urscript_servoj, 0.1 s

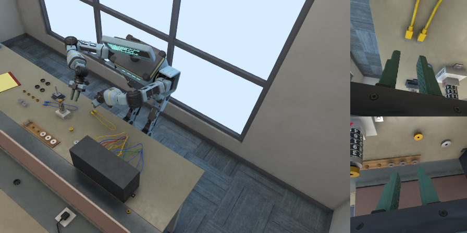R joints 132 66 -106 133 55 -62 65, 507 -250 194, 62 14 -77, -21 98 0, 27. L joints 130 0 -115 101 94 -34 5, 388 -158 99, -3 -49 -87, 100 -6 0, 27. Torso joints 381. Base. Camera 1343 993 1568, -62 -31 -72, -55 82 12
servoj([2.3000, 1.1593, -1.8527, 2.3273, 0.9646, -1.0852, 1.1318]) # right
rq_move(193) # right
servoj([2.2614, 0.0003, -2.0020, 1.7594, 1.6385, -0.6007, 0.0927]) # left
rq_move(193) # left
set_torso([0.381])
set_base([0.000, 0.000, 0.0000])

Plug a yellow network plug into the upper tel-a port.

servoj([2.3006, 1.1573, -1.8522, 2.3294, 0.9635, -1.0885, 1.1350]) # right
servoj([2.2628, 0.0025, -2.0027, 1.7635, 1.6354, -0.5987, 0.0961]) # left
set_base([0.000, -0.001, 0.0014])
